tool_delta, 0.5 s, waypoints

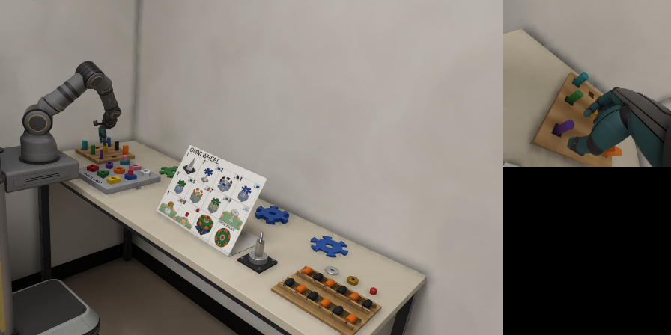R -655 687 2057, 0 100 -1, -55 1 83, 26, tips 13 13 104, 13 66 105, 5 37 63. Base. Camera 1597, 4 33 94, 99 -13 0

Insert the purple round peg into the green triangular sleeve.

R502513512499500499500t500500500i500500500m500500500 B500500500
